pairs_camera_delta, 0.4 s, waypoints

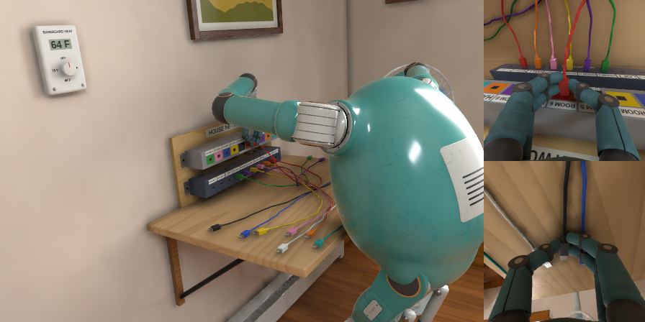R 446 43 1657, 17 92 36, -61 -19 77, 8, tips 0 -14 145, 12 10 146, -12 13 146. L 44 -75 1616, 11 90 43, -63 39 -67, 8, tips 0 13 145, 12 -10 146, -12 -14 147. Base. Camera 553, -9 -96 -27

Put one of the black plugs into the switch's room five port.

R: position x=-18 y=-23 z=+3 rotation rx=-0.8 ry=-9.3 rz=-2.7 grip=-8 thumb thumb_x=+0 thumb_y=+14 thumb_z=-6 index index_x=+0 index_y=-11 index_z=-5 middle middle_x=+0 middle_y=-13 middle_z=-5 | L: position x=+1 y=+0 z=+0 rotation rx=+0.0 ry=+0.1 rz=+0.0 grip=+13 thumb thumb_x=+0 thumb_y=+8 thumb_z=+0 index index_x=+0 index_y=-11 index_z=+0 middle middle_x=+0 middle_y=-7 middle_z=-1 | base forward=+0 left=+0 turn_left=+0.0
